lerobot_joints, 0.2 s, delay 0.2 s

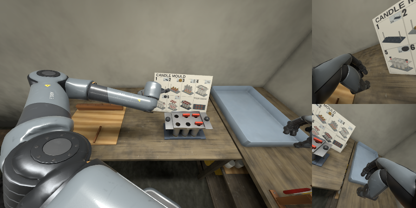R joints 7 72 6 131 65 -81 32, 511 -325 296, -1 -1 -100, 99 13 -1, 34, tips 17 22 123, 26 72 125, 6 72 124, -13 40 66. L joints 59 81 -76 129 43 -95 126, 524 311 181, 6 7 -100, -52 -85 -9, 19, tips 17 -29 123, 25 -64 125, 6 -65 125, -13 -40 66. Torso joints 627. Base. Head 27 45. Camera 123 37 645, 63 32 -70, 46 -89 0
{"right_j1.pos": 7.4, "right_j2.pos": 72.0, "right_j3.pos": 6.0, "right_j4.pos": 130.9, "right_j5.pos": 64.5, "right_j6.pos": -81.2, "right_j7.pos": 32.0, "right_grip.pos": 35, "right_thumb_x.pos": 16.9, "right_thumb_y.pos": 21.5, "right_thumb_z.pos": 123.5, "right_index_x.pos": 25.8, "right_index_y.pos": 72.2, "right_index_z.pos": 124.6, "right_middle_x.pos": 5.6, "right_middle_y.pos": 71.9, "right_middle_z.pos": 124.2, "right_ring_x.pos": -13.1, "right_ring_y.pos": 40.4, "right_ring_z.pos": 66.3, "left_j1.pos": 58.8, "left_j2.pos": 81.3, "left_j3.pos": -76.4, "left_j4.pos": 129.5, "left_j5.pos": 42.7, "left_j6.pos": -94.9, "left_j7.pos": 125.8, "left_grip.pos": 20, "left_thumb_x.pos": 17.0, "left_thumb_y.pos": -29.0, "left_thumb_z.pos": 123.5, "left_index_x.pos": 25.1, "left_index_y.pos": -64.3, "left_index_z.pos": 124.9, "left_middle_x.pos": 5.6, "left_middle_y.pos": -64.6, "left_middle_z.pos": 124.9, "left_ring_x.pos": -13.1, "left_ring_y.pos": -40.4, "left_ring_z.pos": 66.4, "t1.pos": 627.1, "forward.pos": 0.0, "left.pos": 0.0, "turn_left.pos": 0.0, "pan.pos": 27.1, "tilt.pos": 44.6}

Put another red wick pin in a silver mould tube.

{"right_j1.pos": 7.3, "right_j2.pos": 72.0, "right_j3.pos": 5.8, "right_j4.pos": 130.9, "right_j5.pos": 64.3, "right_j6.pos": -81.1, "right_j7.pos": 32.0, "right_grip.pos": 36, "right_thumb_x.pos": 17.2, "right_thumb_y.pos": 21.0, "right_thumb_z.pos": 123.5, "right_index_x.pos": 25.6, "right_index_y.pos": 72.1, "right_index_z.pos": 124.5, "right_middle_x.pos": 5.6, "right_middle_y.pos": 71.9, "right_middle_z.pos": 124.2, "right_ring_x.pos": -13.3, "right_ring_y.pos": 39.8, "right_ring_z.pos": 66.2, "left_j1.pos": 57.3, "left_j2.pos": 89.8, "left_j3.pos": -76.1, "left_j4.pos": 126.0, "left_j5.pos": 50.5, "left_j6.pos": -93.8, "left_j7.pos": 132.2, "left_grip.pos": 20, "left_thumb_x.pos": 17.0, "left_thumb_y.pos": -28.3, "left_thumb_z.pos": 123.4, "left_index_x.pos": 24.7, "left_index_y.pos": -64.4, "left_index_z.pos": 124.9, "left_middle_x.pos": 5.6, "left_middle_y.pos": -64.4, "left_middle_z.pos": 124.9, "left_ring_x.pos": -13.3, "left_ring_y.pos": -39.9, "left_ring_z.pos": 65.7, "t1.pos": 628.5, "forward.pos": 0.0, "left.pos": 0.0, "turn_left.pos": 0.0, "pan.pos": 27.0, "tilt.pos": 44.6}
